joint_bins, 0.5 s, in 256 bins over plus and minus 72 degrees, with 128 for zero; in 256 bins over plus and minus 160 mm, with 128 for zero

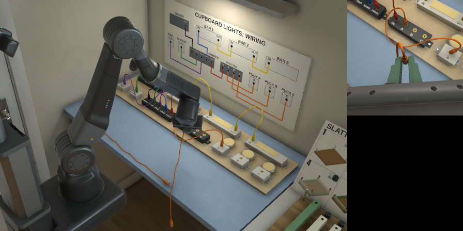R joints 21 34 98 51 41 -97, 523 -103 156, 47 37 -80, 61 -79 -1, 12. Torso joints 503. Camera -469 -955 1233, 57 54 -61, 69 -72 1

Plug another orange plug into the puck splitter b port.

117 150 109 149 118 122 0 128
